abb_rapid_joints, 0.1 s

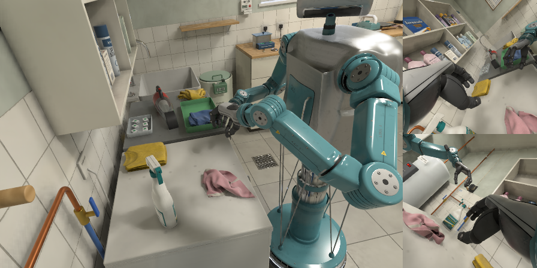R joints -2 36 -21 121 94 -22 -62, 404 -83 1001, 47 63 -62, 38 49 79, 46, tips 15 16 125, 21 77 126, 4 77 126. L joints 39 52 -24 125 78 -56 -6, 451 142 1136, 26 -38 -89, -50 73 -46, 38, tips 14 -20 124, 22 -73 126, 4 -72 125. Torso joints 375. Base. Camera 562 820 1555, -5 -84 -53, -99 12 -10
T_ROB_R: MoveAbsJ [-2.4,35.8,-20.7,121.4,94.1,-21.6,-62.0], vmax, fine, tool0;
T_ROB_R: g_MoveTo 45.6;
T_ROB_R: Set_thumb [15.2,16.5,124.6];
T_ROB_R: Set_index [21.5,76.7,125.7];
T_ROB_R: Set_middle [3.8,77.4,125.9];
T_ROB_L: MoveAbsJ [39.4,51.9,-24.3,125.3,78.4,-56.1,-6.1], vmax, fine, tool0;
T_ROB_L: g_MoveTo 37.8;
T_ROB_L: Set_thumb [14.1,-20.0,124.2];
T_ROB_L: Set_index [22.3,-73.4,126.1];
T_ROB_L: Set_middle [3.9,-72.2,125.4];
Set_torso [375.3];
Set_base [0.0,0.0,0.0];

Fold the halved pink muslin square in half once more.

T_ROB_R: MoveAbsJ [-2.4,35.8,-20.7,121.4,93.9,-21.5,-61.9], vmax, fine, tool0;
T_ROB_R: g_MoveTo 45.5;
T_ROB_R: Set_thumb [15.5,16.8,124.9];
T_ROB_R: Set_middle [3.6,77.5,125.8];
T_ROB_L: MoveAbsJ [28.0,57.1,-20.3,129.5,73.8,-48.6,-4.2], vmax, fine, tool0;
T_ROB_L: g_MoveTo 37.4;
T_ROB_L: Set_thumb [15.0,-20.4,124.2];
T_ROB_L: Set_index [22.0,-73.7,125.6];
T_ROB_L: Set_middle [3.3,-72.2,125.6];
